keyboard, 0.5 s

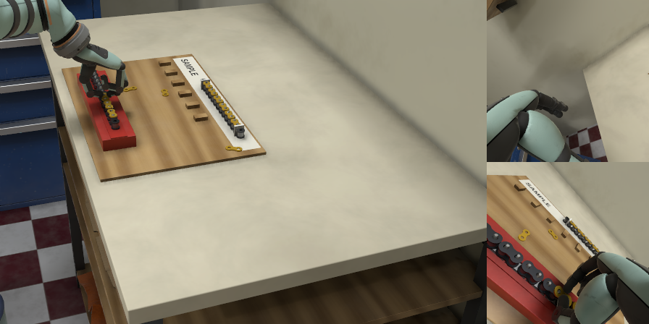R -223 554 1070, -3 100 -2, 96 3 28, 0, tips 15 29 91, 16 46 92, 6 37 56. L -416 251 1427, 0 100 0, -73 0 -69, 81, tips 13 10 103, 18 -89 104, 3 -90 105. Camera 1426, 2 54 84, 100 -4 0

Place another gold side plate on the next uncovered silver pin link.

R> r2 z5 thumb -1 -7 2 index -2 8 2 middle 0 0 1
